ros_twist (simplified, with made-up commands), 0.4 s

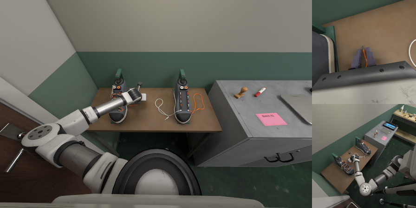R 779 130 17, 62 1 -78, 1 -100 -1, 15. Base. Camera 246 1 601, 63 1 -77, 1 -100 0

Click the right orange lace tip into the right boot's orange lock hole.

twist: {linear: {x: -0.020, y: -0.006, z: -0.007}, angular: {x: 0.00, y: -0.61, z: 0.00}}
gripper: {position: 0.015}
cmd_vel: {linear: {x: 0.000, y: 0.000}, angular: {z: 0.000}}
